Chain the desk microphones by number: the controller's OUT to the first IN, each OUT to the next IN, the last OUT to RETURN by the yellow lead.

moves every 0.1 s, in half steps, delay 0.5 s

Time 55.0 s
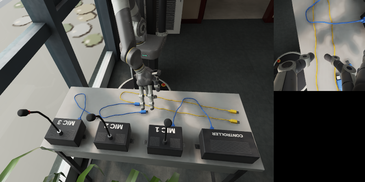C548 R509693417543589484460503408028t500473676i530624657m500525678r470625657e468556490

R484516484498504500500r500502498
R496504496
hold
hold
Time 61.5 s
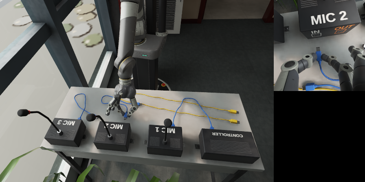C548 R466698387491590458405506532010t500481675i530594677m500515676r470594677e489560478

R495500474i500502499r500502499
R496500480
R498500484
R498500486
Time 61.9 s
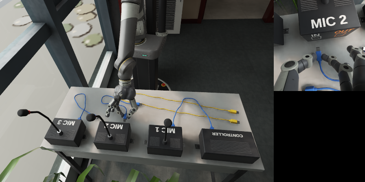C548 R465698384490590457405504531012t500481675i530591678m500515677r470591678e490561477

R499498488
R499500490
R499500492
R497500492
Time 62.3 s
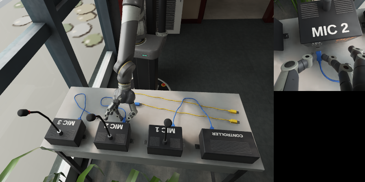C548 R464698378489590457405504531012t500481675i530594677m500515677r470593677e491564472

Rt500516493m500478490r500501500
Rt500519492m500473487
Rt500522490m500469484
Rt500524488m500465481
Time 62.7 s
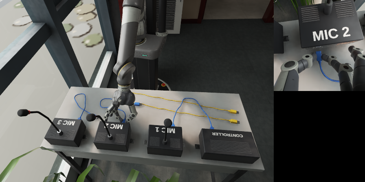C548 R464698376489590457405504531012t500481675i530594676m500515677r470593677e492564471

Rt500528485m500460476
R497500490500502500500t500528486
R496500486
R496502482498504500500
R496502482
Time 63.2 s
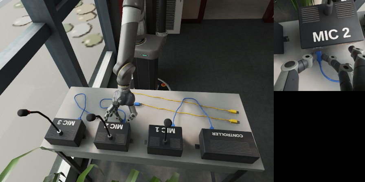C548 R464698376489590457405504531011t500481675i530594676m500515677r470595676e492565471

R495504478
R493504477
hold
hold
